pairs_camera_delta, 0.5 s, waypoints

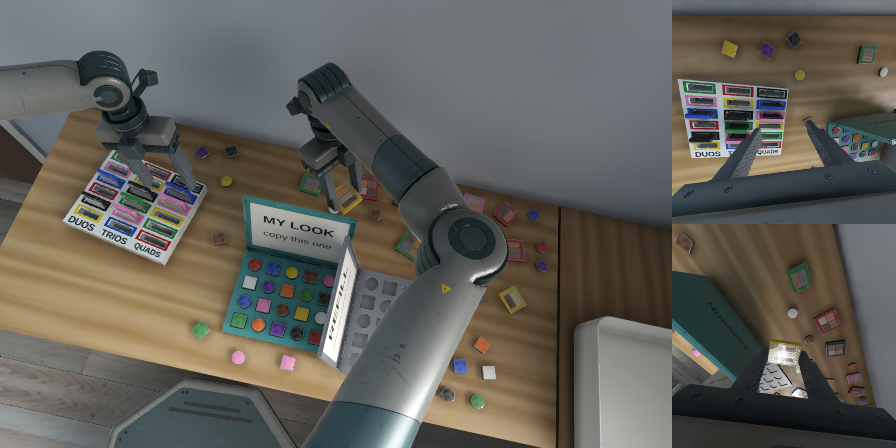R 18 -60 923, 14 59 79, 74 -60 31, 55. L -340 -87 914, 7 52 85, 99 8 -13, 82. Camera 978, 7 -37 -93

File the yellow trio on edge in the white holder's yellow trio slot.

R: position x=-33 y=-26 z=-52 rotation rx=+12.3 ry=-13.7 rz=-17.2 grip=-11 | L: position x=+35 y=-22 z=-43 rotation rx=-11.8 ry=-1.2 rz=-16.3
